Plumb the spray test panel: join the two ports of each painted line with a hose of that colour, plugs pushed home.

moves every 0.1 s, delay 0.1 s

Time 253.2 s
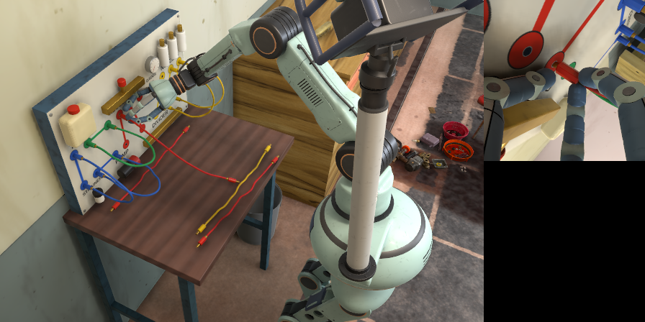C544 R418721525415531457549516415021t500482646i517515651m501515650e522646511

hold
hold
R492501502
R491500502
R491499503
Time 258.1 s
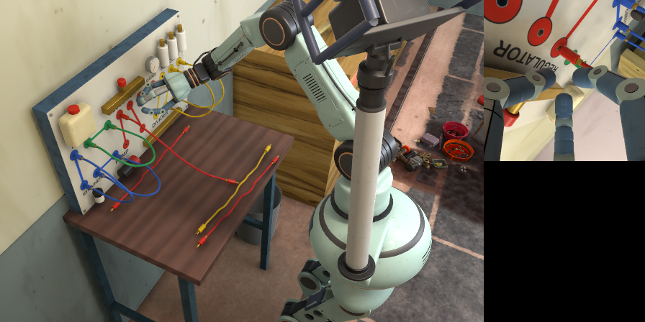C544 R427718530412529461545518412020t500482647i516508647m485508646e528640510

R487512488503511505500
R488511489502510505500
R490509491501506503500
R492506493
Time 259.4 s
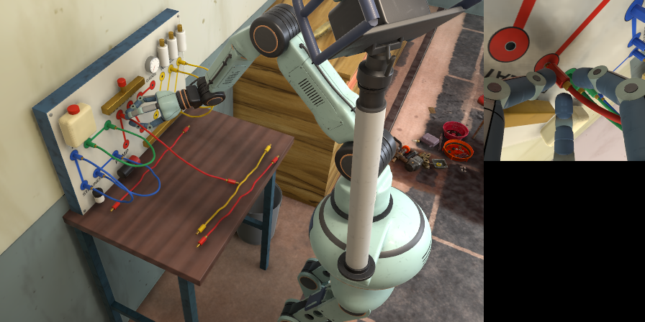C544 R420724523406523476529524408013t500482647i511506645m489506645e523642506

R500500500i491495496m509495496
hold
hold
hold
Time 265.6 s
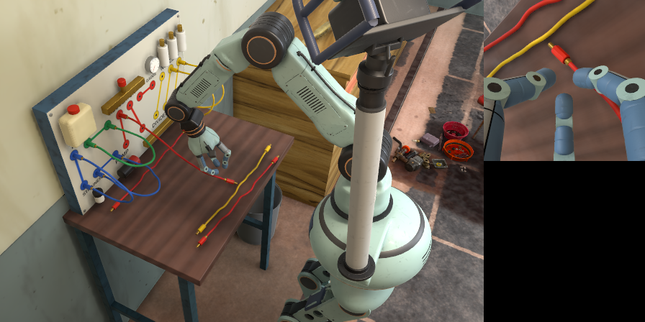C544 R485760508539592498408540505020t500482647i516509647m484509647e517639491

hold
hold
R502503500
R504507500500500499500
R507511499500499497500
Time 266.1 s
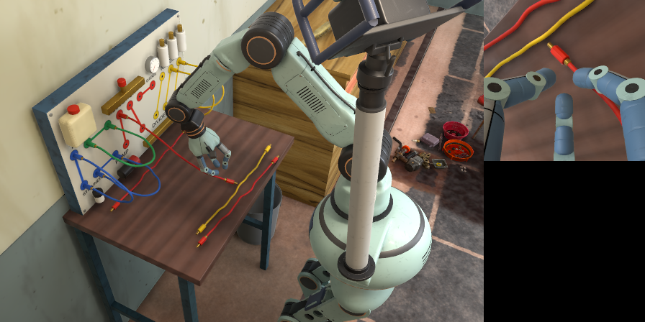C544 R485761508539592498408539505020t500482647i516509647m484509647e516640491

R509515499500499497500
R510517498500499497500
R510517498500499497500
R505514499
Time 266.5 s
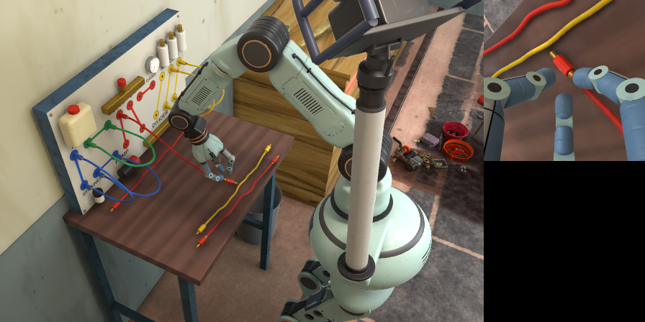C544 R489767508544590498410544504020t500482647i516509647m484509647e513644492

R501511500
R499507500
R499505500
hold
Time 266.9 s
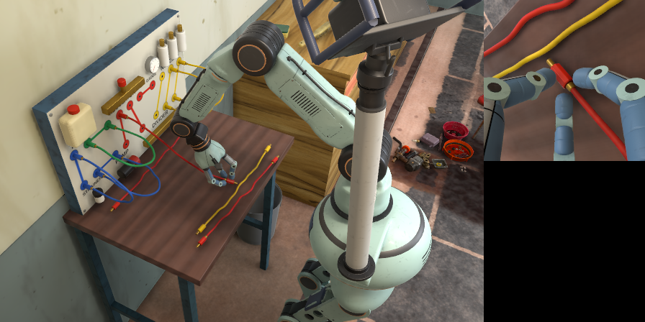C544 R490771508545590498411545503020t500482647i516509647m484509647e511646492

hold
hold
Rt500502500i490494497m510494497
hold
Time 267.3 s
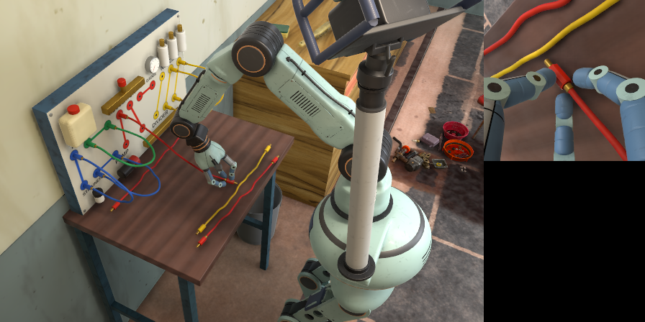C544 R490772508544590498410544503017t500483647i514508646m486508646e511646493

Rt500502500i490494497m510494496
Ri490495496m511495495
Ri489496495m512496495
Ri491497496m511497495
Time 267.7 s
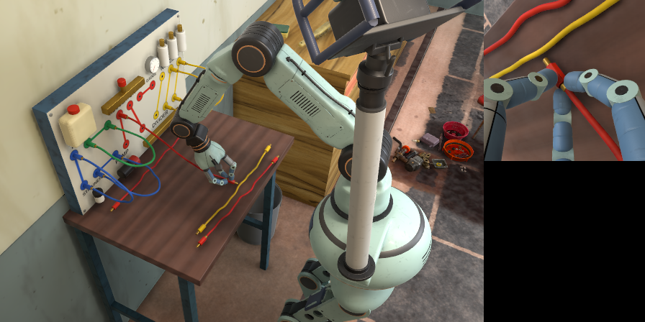C544 R490772508544590498410544503008t500484647i509503645m491503645e511646493

Rt500503499
hold
Rt500505498m510498495
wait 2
R500497500
R501494500
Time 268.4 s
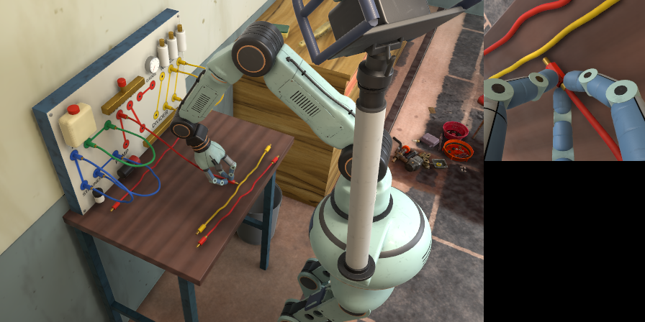C544 R490772508544590498410544503007t500485647i509503645m491503645e512646492

R500488500
R498481502501498500500
R490476509503488501500
R482475517506478503500
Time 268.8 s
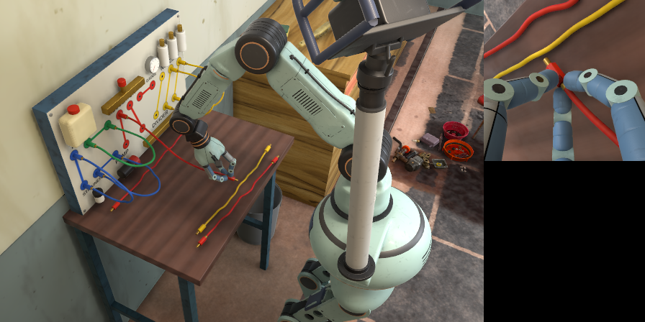C544 R488764510543590503410544498007t500485647i509503645m491503645e515642490

R477477521508473504500
R476480522508471505500
R475482522508470506500
R475483522508471506500
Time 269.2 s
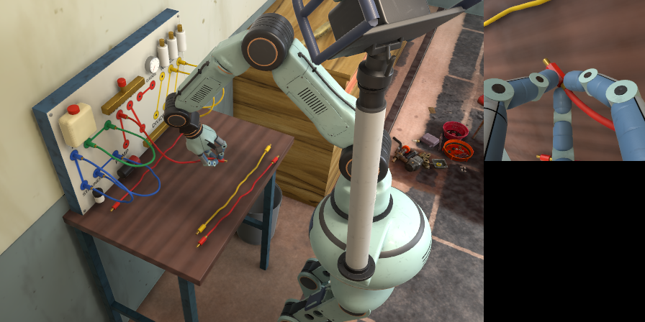C544 R479756518532591526414539469007t500485647i509503645m491503645e518636486

R474483522507471507500
R473483521506471508500
R474484521505471509500
R473485521504471510500
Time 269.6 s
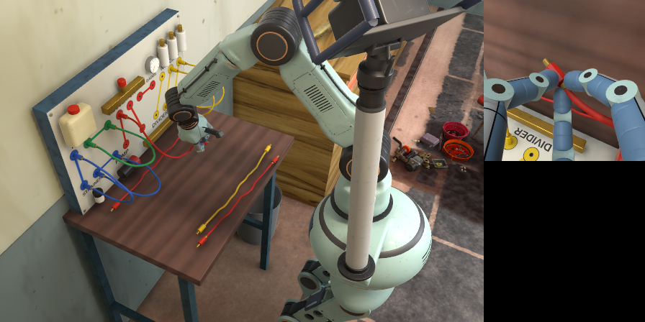C544 R465748529502590544433534434007t500485647i509503645m491503645e524632485

R474486519502472511500
R474487517501472512500
R476490515500473514500
R478495512498474516500
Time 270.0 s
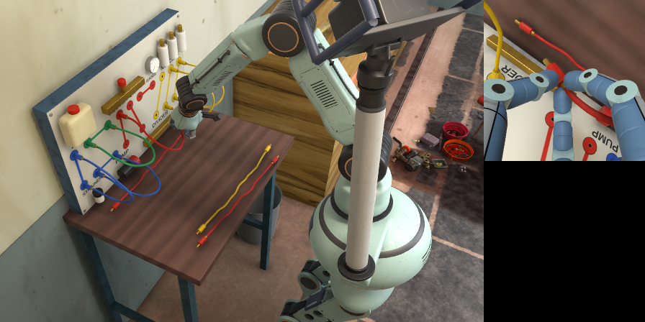C544 R452743536468586539461526412007t500485647i509503645m491503645e530628488

R480501507498475518500
R482506502499476520500
R484512496499477521500
R486515492500480522500
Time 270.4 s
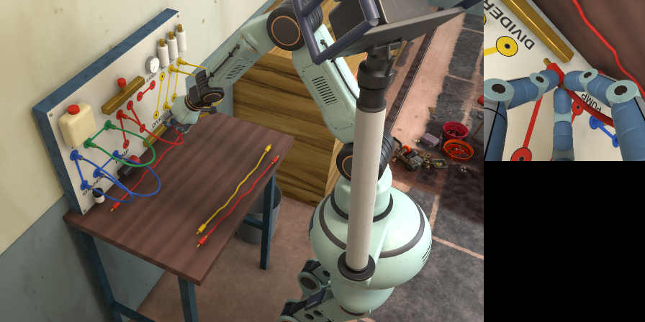C544 R444744537439576522486517402007t500485647i509503645m491503645e530631496

R487518488501481523500
R488520485503482524500
R489520480503483525500
R488518476503483526500
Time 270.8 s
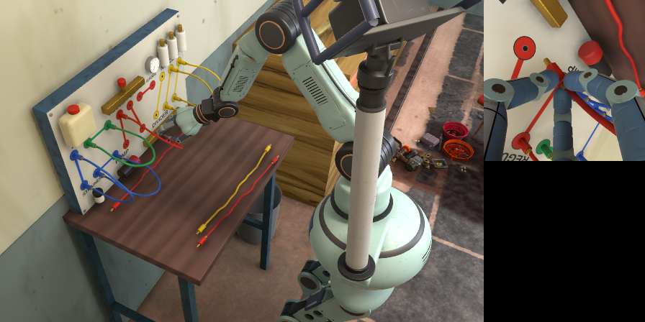C544 R438750530414550502509519402006t500485647i509503645m491503645e522643507

R484512472504483526500
R479507472504485523500
R477503485502491515500
R478502501
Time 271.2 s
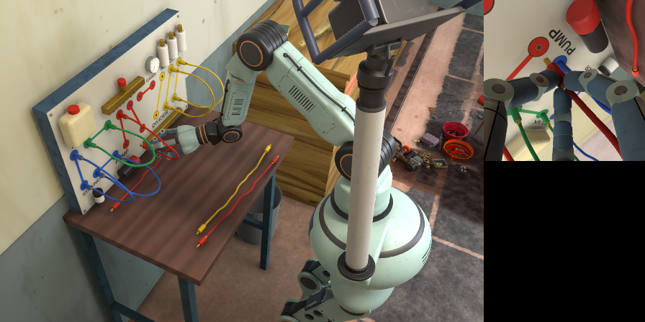C544 R430753518403519483522529407006t500485647i509503645m491503645e512660513

R485500508500500501500
R493500506
R497500503
hold
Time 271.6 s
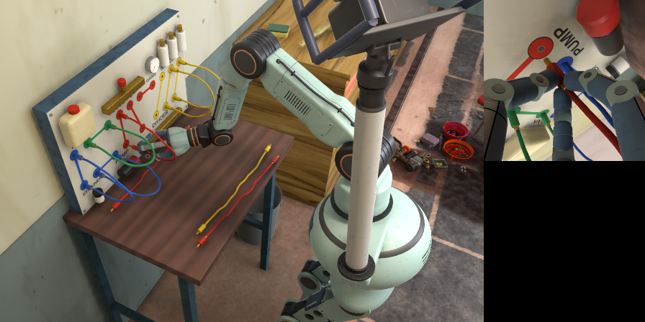C544 R424753520403516482522530407006t500485647i509503645m491503645e511662513

hold
hold
R499501502
R497502503
R496502503
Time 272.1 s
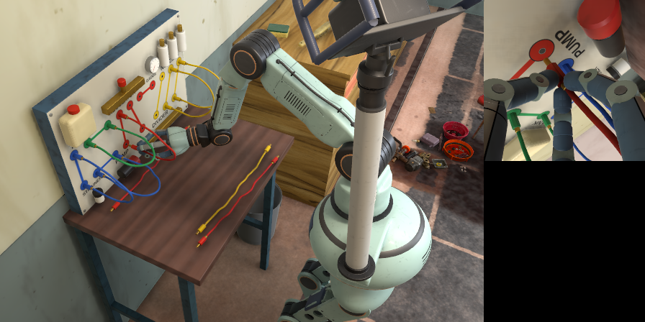C544 R423754521403517482522530407006t500485647i509503645m491503645e510663514

R495502503
R494501503
R495500503
R496499502
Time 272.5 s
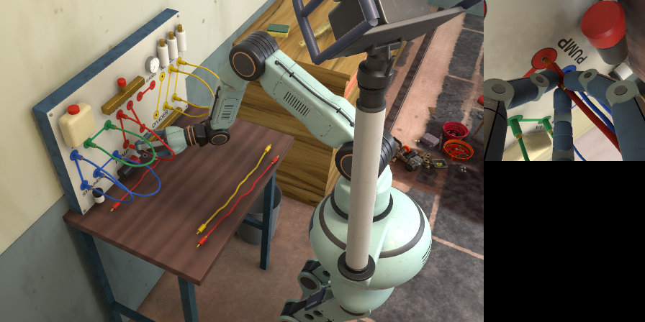C544 R421754522403517482522530407006t500485647i509503645m491503645e510664514

R497499501
hold
hold
R497499502
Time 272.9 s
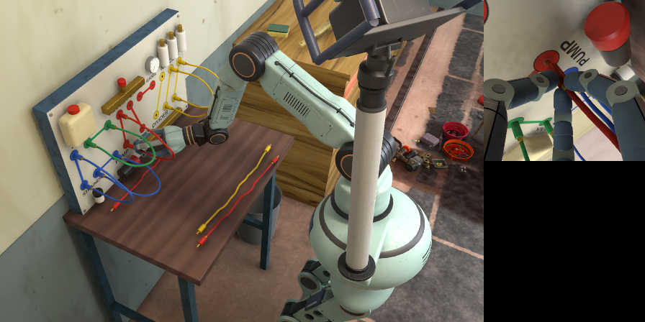C544 R421754522403517482522530407006t500486646i509503645m491503645e510664514

R496498502
R495498503t500498501
R493498505t500497501
R493499505t500496501
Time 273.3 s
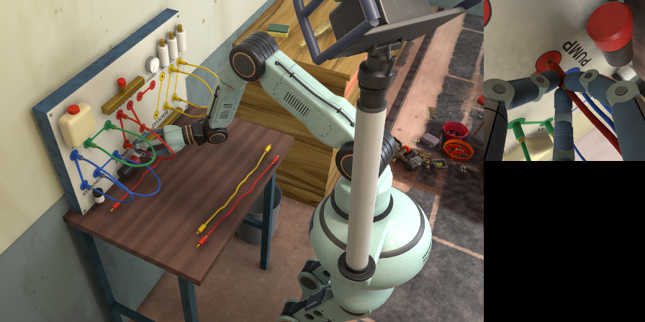C544 R420754523403517482523530407007t500485647i509504645m491504645e510664514

R492499505t500498500
R491499505t500501500
R490499505m509495495
R490499505500501500500
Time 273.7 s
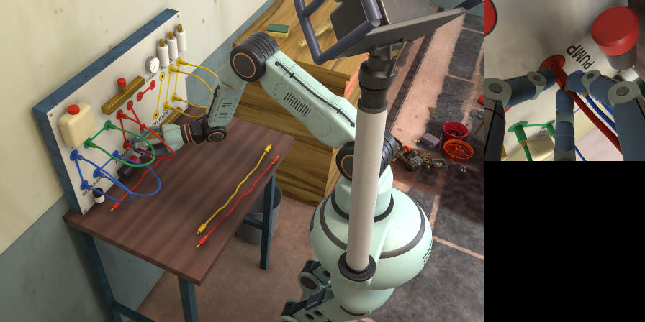C544 R419753524403517481523530407009t500483647i509506646m491506646e510665514

R492500504
hold
hold
hold
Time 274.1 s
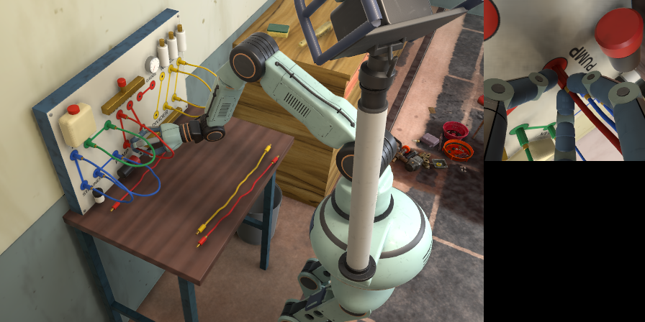C544 R418753524403517481523530407009t500484647i508507646m491507646e510665514

Rt500498499i509502501m492503501
R494500503i510503501m491503501
R496500502t500498500i511502502m490503502
R500501499i508500501
R505500497i501500500m499500500
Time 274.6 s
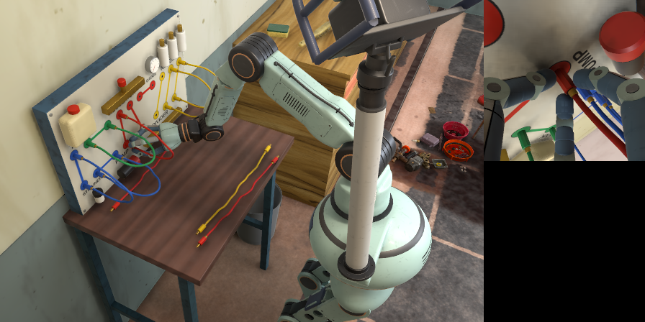C544 R417754525403517482522530407023t500482647i518509647m482510647e509665514

R507499498i497500500m502499500
R508499500m503499500
R508498501i497499500
R510498501
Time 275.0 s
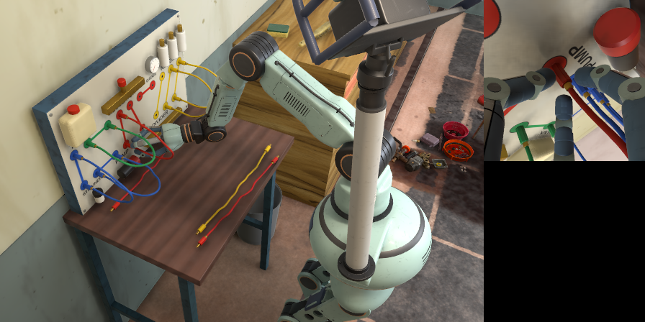C544 R420753524403517482522530407022t500482647i516510647m483509647e511663514

R513498501500499501500
R517498501
R520497502500500499500
R521496510501505491500
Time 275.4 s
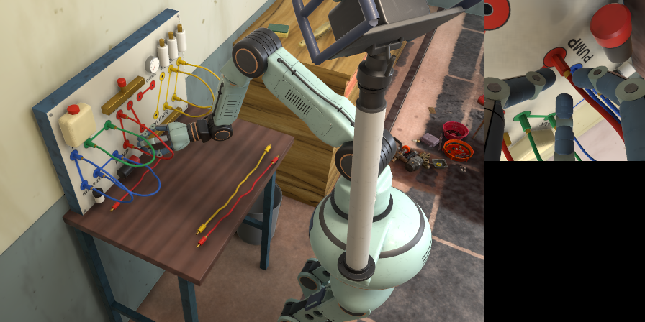C544 R426752525403516482523530407020t500482647i515509647m484509647e513661516

R521496518501510483500
R515497521501514478500
R508499523502516475500
R504499523502516474500
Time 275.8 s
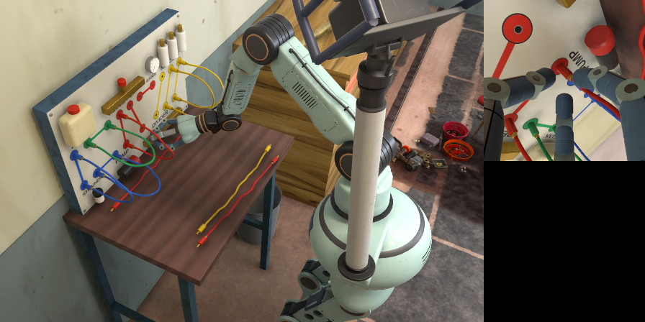C544 R434752534411545500513527405020t500482647i515509647m484509647e521646510

R503498522502517474500
R504498521503517475500
R504498519504517476500
R505499517504518476500
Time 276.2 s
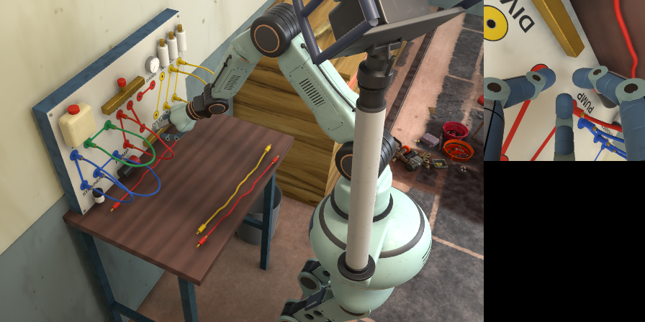C544 R436752543432570520502528404020t500482647i515509647m484509647e523639502

R506500515504518476500
R506500514505518477500
R507500515507519478500
R508502513507519478500
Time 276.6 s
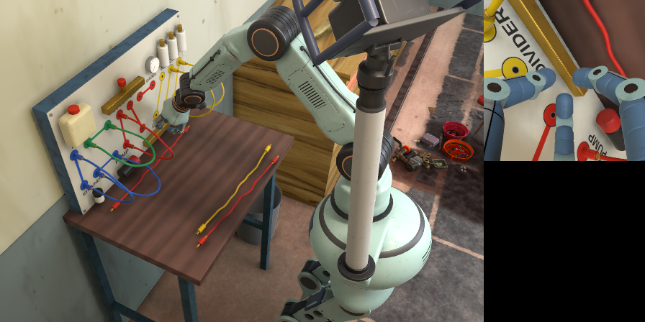C544 R440753550466586539488537408020t500482647i515509647m484509647e518641497

R509505512507518478500
R511511513507518478500
R511518514507517480500
R508524512505511488500
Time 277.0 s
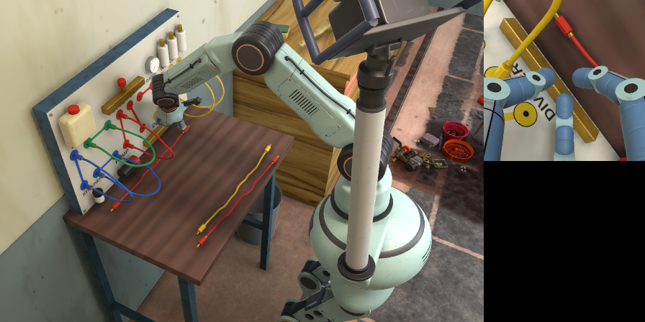C544 R446756557506585552478552417020t500482647i515509647m484509647e507655498

R503525507503504495500
R502518504501500499500
R500511502
R500505501
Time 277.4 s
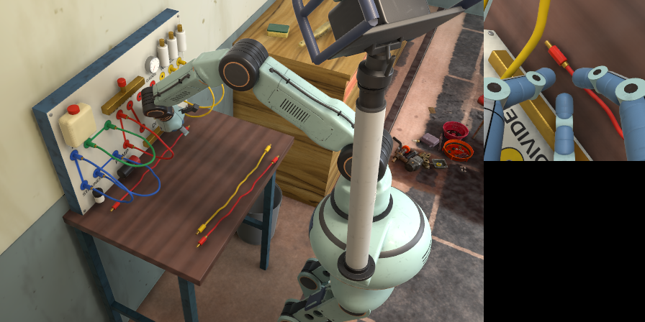C544 R448764560516583554477556420020t500482647i515509647m484509647e503662500

hold
hold
hold
R500502502
R500505505
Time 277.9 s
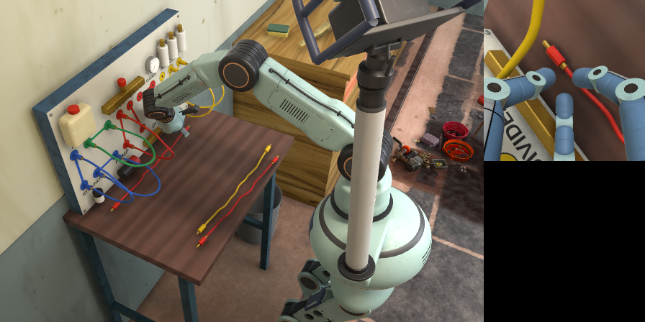C544 R448766560516583554477556420020t500482647i515509647m484509647e503662500

R501510509500501500500
R502513512
R503514513500501500500
R502514511500501501500
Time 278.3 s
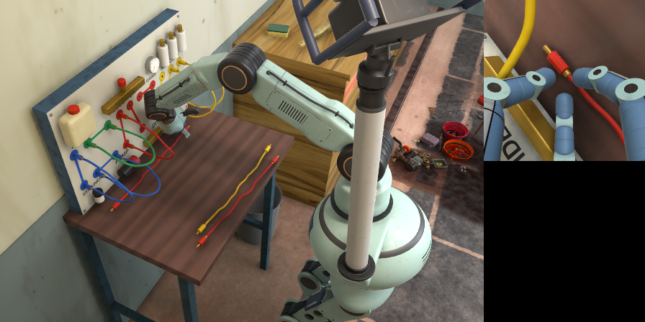C544 R449770565516583554476556421020t500482647i515509647m484509647e502667503

R502513507
R502510505
R502509504
R501507503t500501499
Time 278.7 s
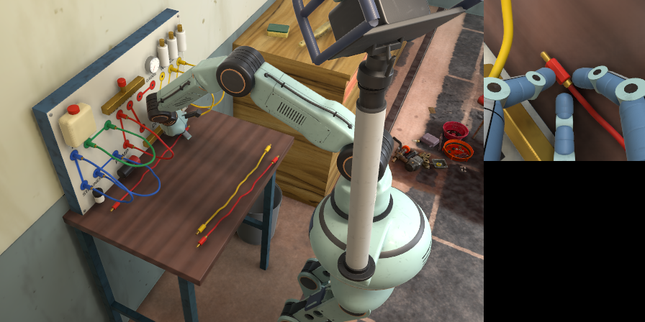C544 R449774567516583554475556421019t500482647i515508646m485508646e502669504

hold
Ri501502501
Ri501503501m499503501
hold
Ri501504501
R501503502m499504501
R501502502i502505501m498504501
Rt500500501i502505502
Rm498504502
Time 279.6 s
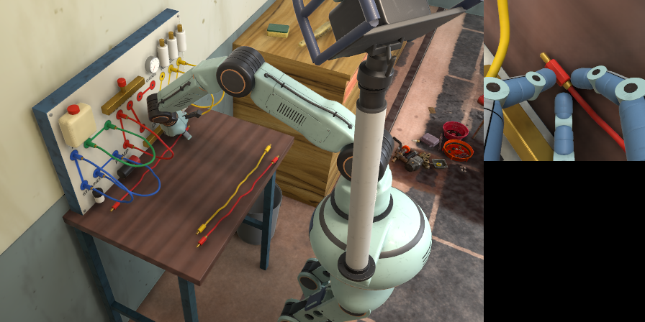C544 R449774567516582554475557421019t500482646i515508646m485508646e502669504

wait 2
Rt500497499i494496500m507496500
Ri491495497m510494497
Rm509495497
Rt500499500i494497497
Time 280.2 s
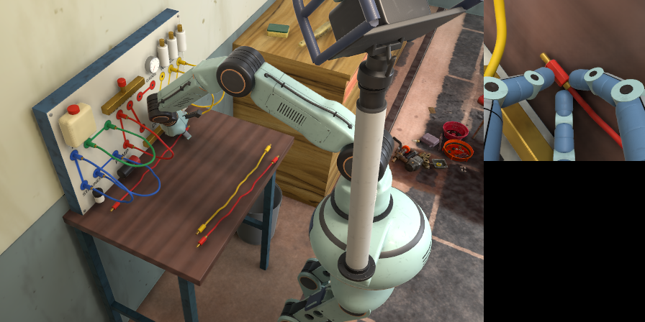C544 R449775567516583554475556421012t500479646i510505646m491505646e502670504

Ri495498498
hold
hold
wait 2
R501498502
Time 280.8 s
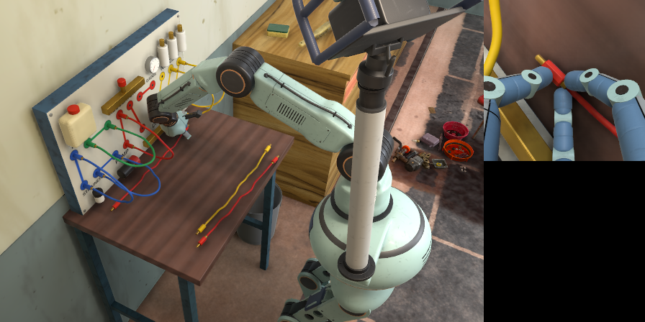C544 R449775567516582554475557421012t500479646i510503645m491504645e502670504

R501495502499501499500
R500489501
R499483498499499501500
R495479484497493507500
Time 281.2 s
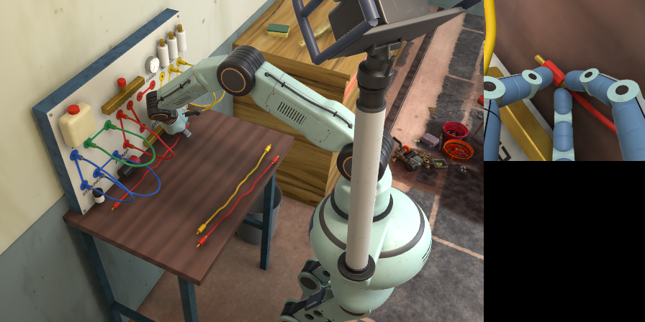C544 R450771567516583554475556421011t500479646i510503645m491504645e503667504

R490478471496486513500
R489477469495481518500
R492477475494480520500
R495477479493479521500
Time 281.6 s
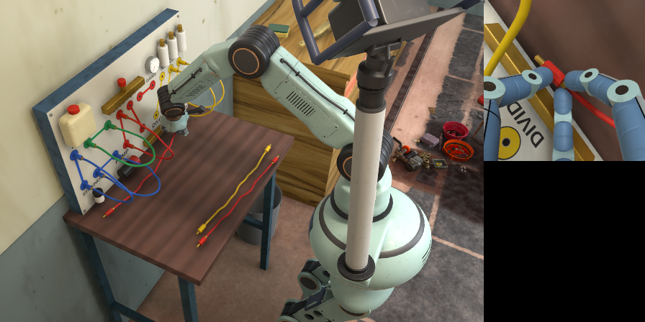C544 R445761555483586548483545412012t500479646i509503645m491504645e513648499

R496477480492478521500
R496476480492479521500
R497477482492480520500
R498478483492481519500
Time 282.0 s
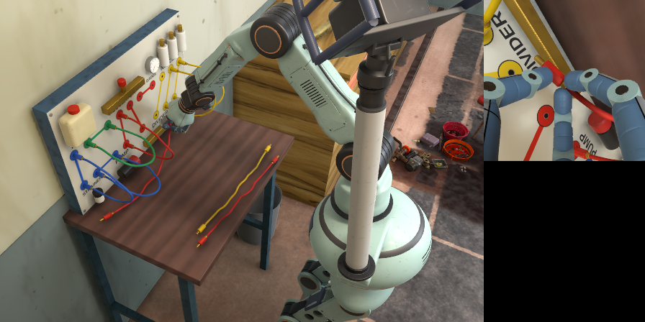C544 R442751546446580527500532405012t500479646i509503645m491504645e525636500

R498478483492481518500
R498477484492481517500
R498475485492480518500
R498474486492480518500
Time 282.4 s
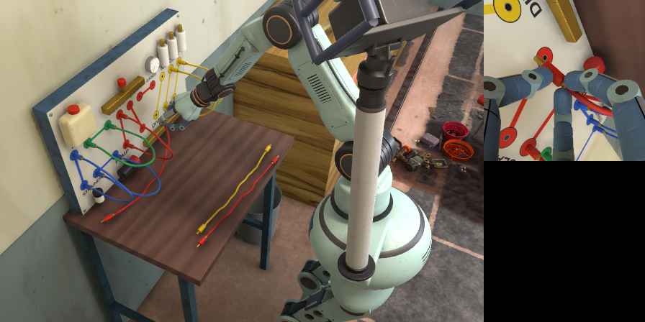C544 R440740538423564499520523405011t500479646i509503645m491504645e531633503

R498475486492481518500
R498474486492480518500t500501501
R496474488492480517500
R490476492492481516500
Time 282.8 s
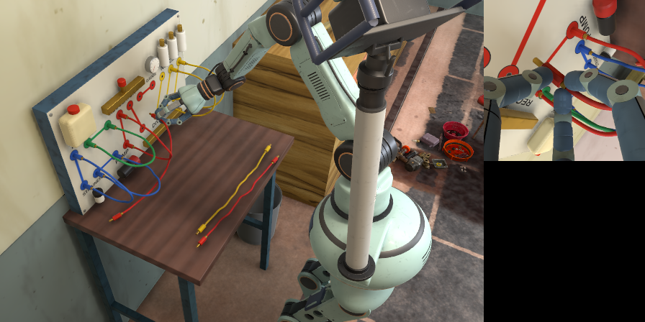C544 R439727531414538466543519412011t500480647i509503645m491503645e532637510

R483479498493484514500t500501500
R481488504495491509500t500501499
R483496507498497503500t500500498
R488500506t500499498
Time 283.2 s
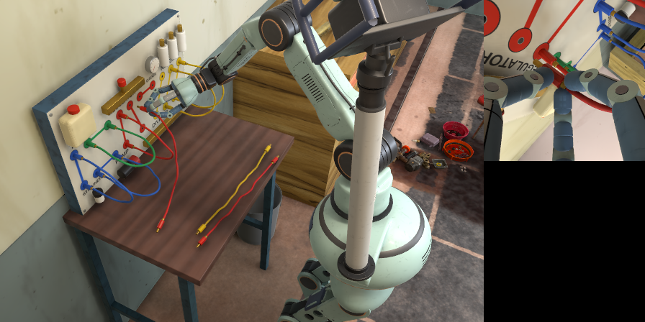C544 R431723532416528454552519417011t500480646i509503645m491504645e528644516

R493501504500501500500t500499498
R497501502t500499500
R499500501t500500501
Rt500500502
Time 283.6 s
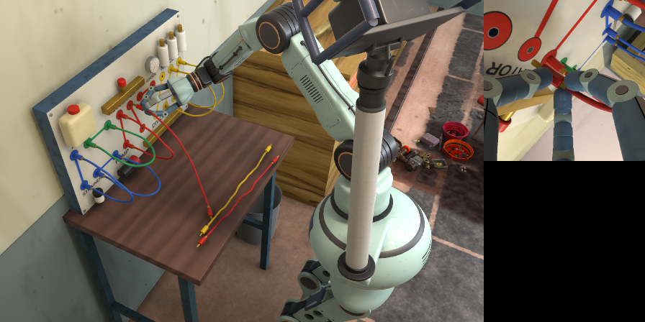C544 R430723533415528455551519416012t500479645i509503645m491503645e527645516

hold
hold
hold
R498502500500500499500
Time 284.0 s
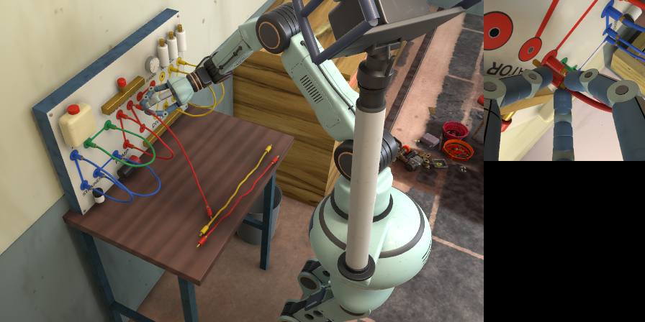C544 R430723533415528455551519416012t500479647i509503645m491503645e527645516

R496503501499500498500
R494503501499499498500
R494503502
R494501503500500499500
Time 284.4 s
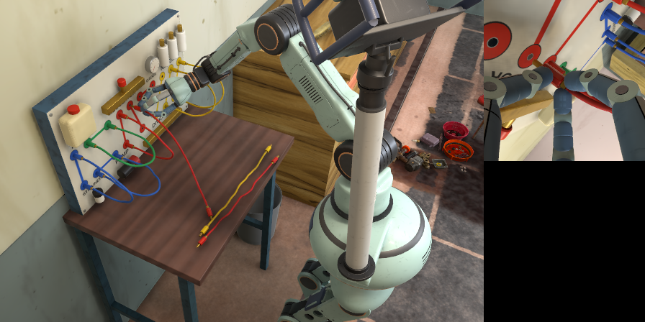C544 R428724533416529454552517416012t500479647i509503645m491503645e525647517

R495500503
R496500502
R497500502
hold
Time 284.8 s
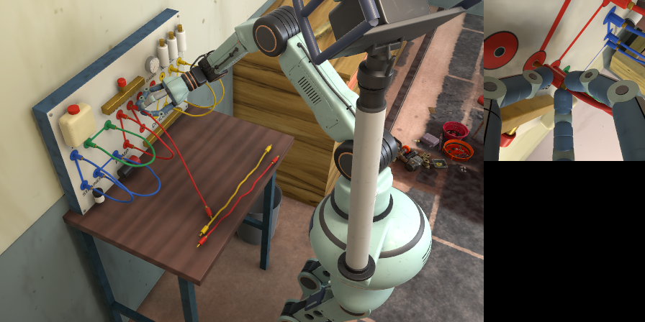C544 R426724534416530454552517416011t500479647i509504645m491504646e525648517

Rt500500499m506497497
Rm507497497
Rm507496497
Rm508496497
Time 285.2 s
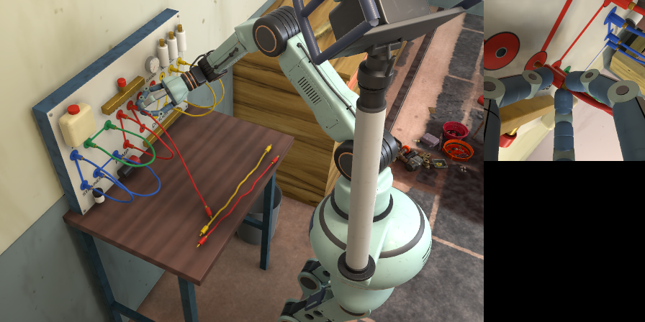C544 R426724534416530454552517416011t500479646i510504646m492504646e525648517

R498499502t500500501
R496498503m508495496
R495498504m508495496
R494498506
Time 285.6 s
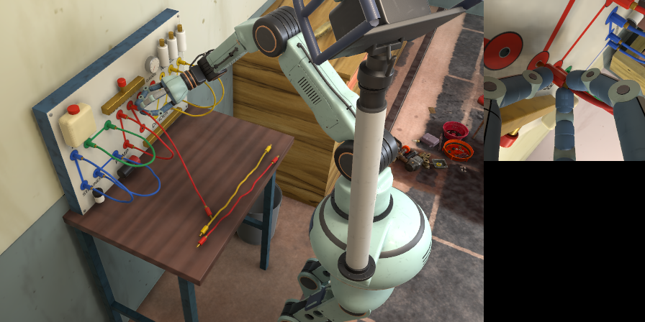C544 R425723535417530454552517416011t500479647i511504646m493504646e524649517

R493498506m508495496
R493499506m508494496
R492499505i492495497
R491500505m507491495
